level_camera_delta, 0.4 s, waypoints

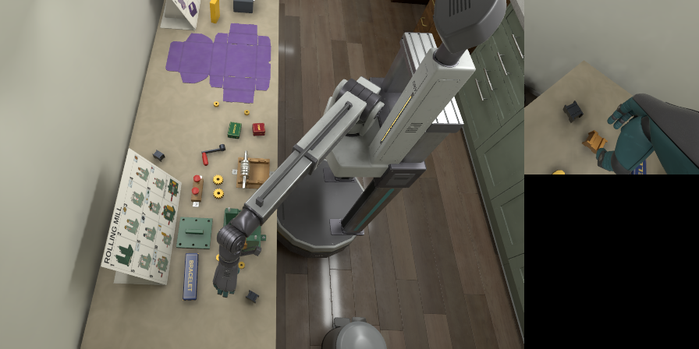R -24 1268 251, 3 99 14, -15 14 -98, 44, tips 15 18 122, 21 77 123, 4 77 123, -13 77 119, -27 79 107. Base. Camera 1370, 6 88 47, 100 -6 0

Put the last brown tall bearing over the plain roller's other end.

R499541495501503501499t500501500m500500500r500500500l500500500 B500500500
